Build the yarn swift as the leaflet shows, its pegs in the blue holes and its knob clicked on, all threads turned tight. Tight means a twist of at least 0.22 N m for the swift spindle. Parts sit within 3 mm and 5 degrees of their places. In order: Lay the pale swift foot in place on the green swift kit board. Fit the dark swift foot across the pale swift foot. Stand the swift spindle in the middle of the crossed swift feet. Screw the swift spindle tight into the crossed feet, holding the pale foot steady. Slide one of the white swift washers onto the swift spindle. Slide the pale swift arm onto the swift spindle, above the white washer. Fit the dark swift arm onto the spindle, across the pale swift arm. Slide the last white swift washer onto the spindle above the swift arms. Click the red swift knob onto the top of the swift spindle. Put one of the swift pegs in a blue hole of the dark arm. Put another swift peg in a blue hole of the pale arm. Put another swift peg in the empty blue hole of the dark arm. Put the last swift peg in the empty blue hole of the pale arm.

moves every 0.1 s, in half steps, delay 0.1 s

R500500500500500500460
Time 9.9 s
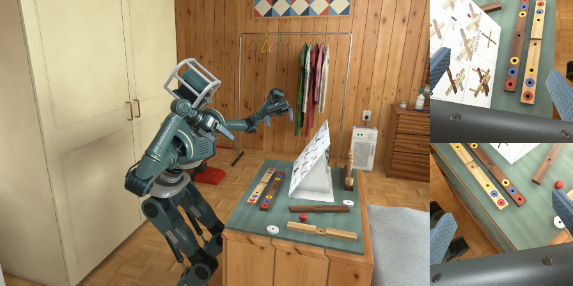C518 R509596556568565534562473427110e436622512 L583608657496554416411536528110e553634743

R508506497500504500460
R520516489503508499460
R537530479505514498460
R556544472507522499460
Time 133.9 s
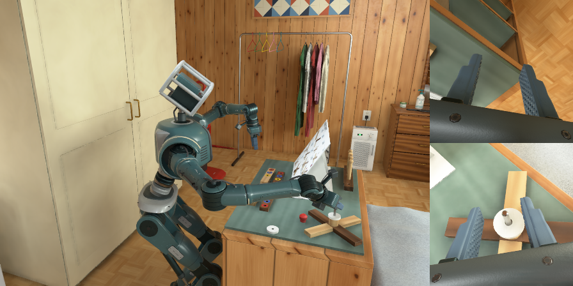C518 R610644520564558551563499422044e500622490 L555649682513599504487498599044e507608741

R455464535497494503500
R448488554498490504500
R441506572498488504500
R436512583498484504500
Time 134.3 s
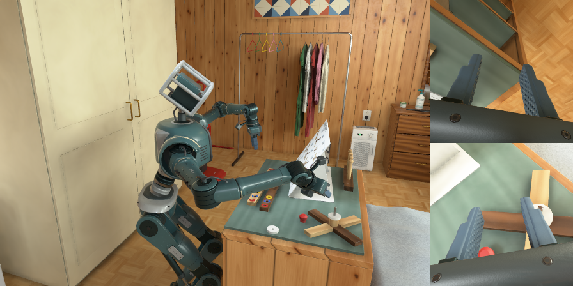C518 R596640533558561554569499427044e493620487 L555649682513599504487498599044e507608741

R433516589498482504500
R435516590497482503500
R435514592497482503500
R436512594498482506500
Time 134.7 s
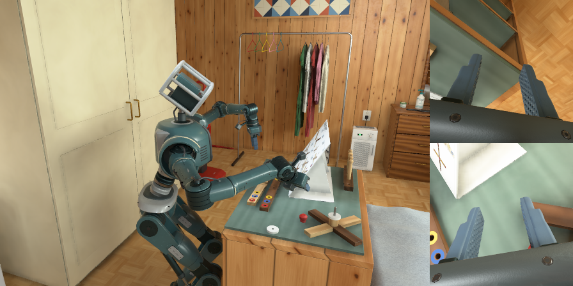C518 R581643553549564560578499437044e489620485 L555649682513599504487498599044e507608741

R441512592498482506500e508492501 Le500502500
R442512595497482503500
R444512596497482501500
R444516596498482504500
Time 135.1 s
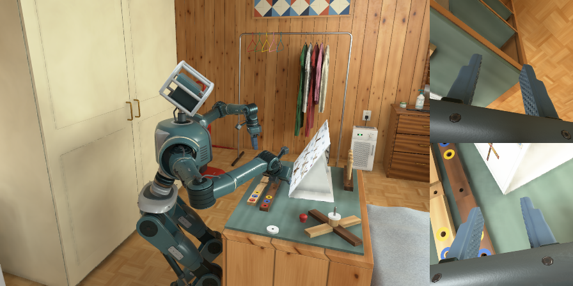C518 R570646571541566563585499447044e493619486 L555649682513599504487498599044e507608741

R444524594498482504500
R449532589497484501500
R454536581497484501500
R459538570499486502500
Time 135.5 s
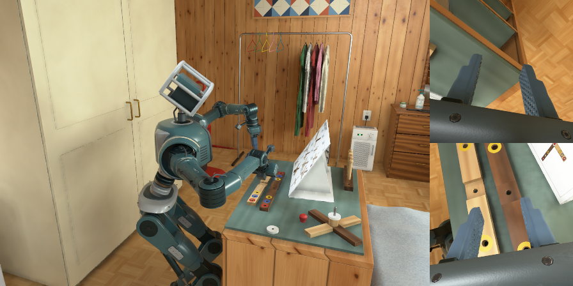C518 R558652591531568567591499458044e502621490 L555649682513599504487498599044e507608741

R472530551499490502500
R482520531
R491510516500498500500
hold
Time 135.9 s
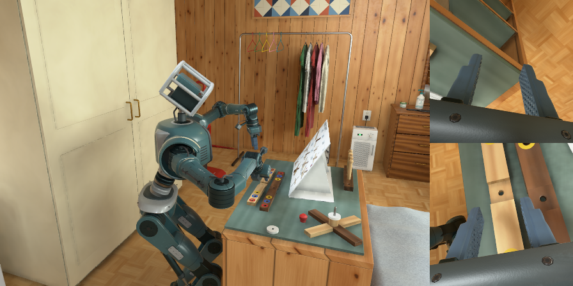C518 R554657599528568568593500462044e507623494 L555649682513599504487498599044e507608741

hold
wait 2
R501512503e502498501
R503524508
R506532511
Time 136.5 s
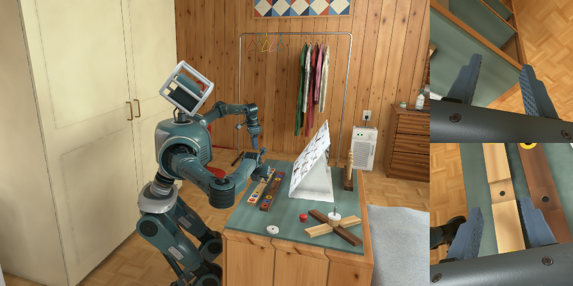C518 R554659600528568568593500462044e508623494 L555649682513599504487498599044e507608741

R506536511
R503532508
R500526504
R501520503
